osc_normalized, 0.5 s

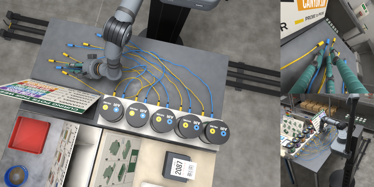R 482 -473 24, -7 -86 -50, -3 -50 86, 26. Base. Camera 769 -69 1058, -20 -1 -98, -19 98 3

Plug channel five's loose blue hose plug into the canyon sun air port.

[0.020, -0.043, 0.101, 0.000, 0.000, 0.000, 0.59, 0.000, 0.000, 0.000]
